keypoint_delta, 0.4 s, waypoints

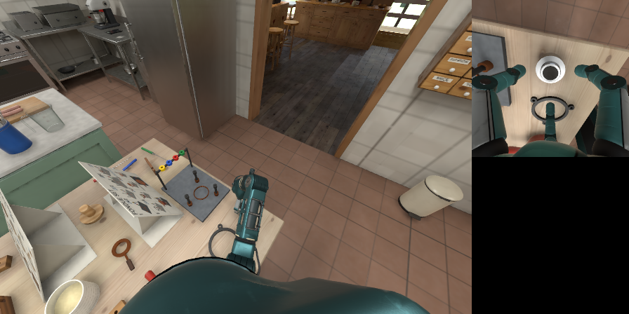R 33 744 382, 0 100 0, 56 0 -83, 92, tips 0 -54 152, 46 27 152, -47 27 152. Base. Head -26 49. Camera 1643, 0 75 66, 100 0 0

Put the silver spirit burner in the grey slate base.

R499573499503501501501500500t500500500i500500500m500500500 B500500500 E501500
